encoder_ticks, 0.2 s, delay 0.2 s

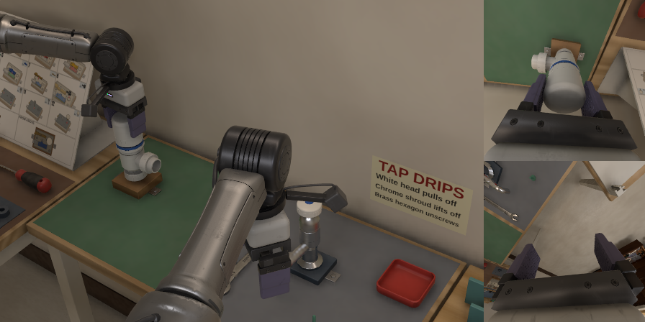R joints 94 29 -82 81 -88 100 -127, 603 -151 307, 0 0 -100, 0 -100 0, 94. L joints 89 71 -98 96 89 -81 -120, 497 471 164, 0 0 -100, -57 82 0, 58. Torso joints 471. Base. Camera 417 -823 1003, 19 77 -60, 96 -29 -6
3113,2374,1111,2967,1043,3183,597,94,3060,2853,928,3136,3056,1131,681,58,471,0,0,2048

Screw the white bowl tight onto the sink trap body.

3113,2374,1110,2967,1042,3182,597,94,3043,2854,949,3136,3052,1126,224,73,471,0,0,2048
